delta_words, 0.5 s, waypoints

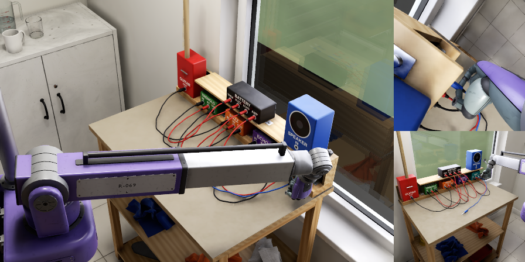R 306 1167 1245, -47 47 74, 28 88 -38, 0, tips 17 37 104, 19 58 103, 7 33 70, -8 29 64, -17 31 57. Base. Camera 2053, 0 61 80, 100 0 0

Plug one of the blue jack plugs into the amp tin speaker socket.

R right 17 up 1 away 13 cw 2 open 1t505525481i505480484m500500500r500500498l501501502
